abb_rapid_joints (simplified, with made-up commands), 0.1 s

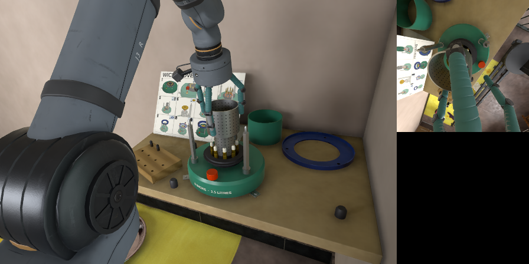R joints -20 13 38 80 -14 56 15, 701 119 225, 24 4 -97, -37 -92 -12, 119. Torso joints 812. Base. Camera 117 -145 523, 77 45 -46, 45 -89 -11
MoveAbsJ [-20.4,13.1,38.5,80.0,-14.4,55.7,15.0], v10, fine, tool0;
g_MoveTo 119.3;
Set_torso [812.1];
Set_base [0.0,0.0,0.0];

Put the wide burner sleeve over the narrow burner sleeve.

MoveAbsJ [-21.0,14.0,40.4,83.4,-12.2,49.0,16.5], v200, fine, tool0;
g_MoveTo 111.0;
Set_base [0.0,0.3,0.0];
